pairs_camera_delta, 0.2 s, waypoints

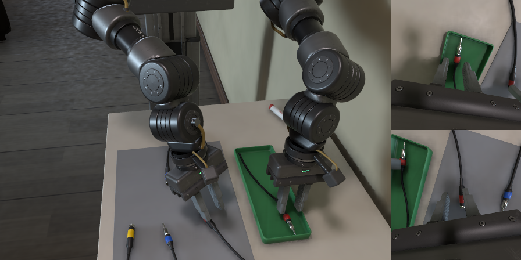R 34 160 738, 32 83 45, -74 52 -42, 28. L 195 155 747, -4 86 51, -98 7 -20, 28. Camera 634, 0 -77 -63

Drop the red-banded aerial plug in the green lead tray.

R: position x=-5 y=-36 z=-27 rotation rx=+0.0 ry=+0.0 rz=-0.1 | L: position x=+1 y=-40 z=-23 rotation rx=+0.1 ry=+0.0 rz=-0.1
